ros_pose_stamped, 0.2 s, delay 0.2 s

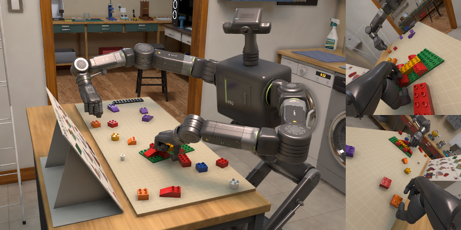R 586 -356 56, 0 0 -100, -4 100 0, 14, tips 18 27 107, 17 68 108, 6 44 74, -10 40 66, -21 39 59. L 487 48 26, 1 -25 -97, -2 97 -25, 14, tips 18 -26 106, 18 -67 105, 6 -44 74, -10 -40 64, -21 -39 59. Base. Camera 1183 1043 642, -55 -76 -35, -82 57 4
right_pose: {position: {x: 0.5864, y: -0.3561, z: 0.0564}, orientation: {x: -0.018, y: 1.000, z: -0.001, w: 0.000}}
right_gripper: {position: 0.0141}
right_thumb: {thumb_x: 0.0177, thumb_y: 0.0266, thumb_z: 0.1070}
right_index: {index_x: 0.0171, index_y: 0.0677, index_z: 0.1081}
right_middle: {middle_x: 0.0058, middle_y: 0.0437, middle_z: 0.0743}
right_ring: {ring_x: -0.0100, ring_y: 0.0401, ring_z: 0.0662}
right_little: {little_x: -0.0212, little_y: 0.0388, little_z: 0.0591}
left_pose: {position: {x: 0.4866, y: 0.0484, z: 0.0258}, orientation: {x: -0.009, y: 0.992, z: -0.125, w: 0.005}}
left_gripper: {position: 0.0139}
left_thumb: {thumb_x: 0.0175, thumb_y: -0.0265, thumb_z: 0.1060}
left_index: {index_x: 0.0177, index_y: -0.0670, index_z: 0.1046}
left_middle: {middle_x: 0.0064, middle_y: -0.0437, middle_z: 0.0738}
left_ring: {ring_x: -0.0096, ring_y: -0.0403, ring_z: 0.0636}
left_little: {little_x: -0.0210, little_y: -0.0393, little_z: 0.0586}
base: {forward: 0.0000, left: 0.0000, turn_left: 0.000}

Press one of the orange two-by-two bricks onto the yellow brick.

right_pose: {position: {x: 0.5869, y: -0.3558, z: 0.0560}, orientation: {x: -0.018, y: 1.000, z: -0.001, w: 0.000}}
right_gripper: {position: 0.0142}
right_thumb: {thumb_x: 0.0176, thumb_y: 0.0262, thumb_z: 0.1073}
right_index: {index_x: 0.0169, index_y: 0.0681, index_z: 0.1080}
right_middle: {middle_x: 0.0057, middle_y: 0.0437, middle_z: 0.0744}
right_ring: {ring_x: -0.0102, ring_y: 0.0399, ring_z: 0.0659}
right_little: {little_x: -0.0208, little_y: 0.0388, little_z: 0.0591}
left_pose: {position: {x: 0.4856, y: 0.0494, z: 0.0135}, orientation: {x: -0.009, y: 0.993, z: -0.119, w: 0.001}}
left_gripper: {position: 0.0145}
left_thumb: {thumb_x: 0.0175, thumb_y: -0.0266, thumb_z: 0.1060}
left_index: {index_x: 0.0168, index_y: -0.0680, index_z: 0.1099}
left_middle: {middle_x: 0.0064, middle_y: -0.0437, middle_z: 0.0733}
left_ring: {ring_x: -0.0096, ring_y: -0.0403, ring_z: 0.0649}
left_little: {little_x: -0.0207, little_y: -0.0393, little_z: 0.0589}
